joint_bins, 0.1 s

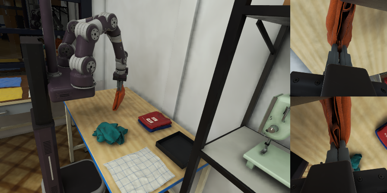R joints -28 13 44 98 5 24 -34, 361 -24 228, 1 4 -100, 84 -54 -2, 6. L joints -15 22 37 89 3 33 -111, 430 81 232, -2 -3 -100, -84 54 0, 7. Torso joints 845. Base. Camera -178 -1069 711, 55 73 -41, 82 -56 11

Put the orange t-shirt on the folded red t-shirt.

131 129 126 126 126 133 116 11 128 125 128 131 128 127 140 13 128 128 128 128
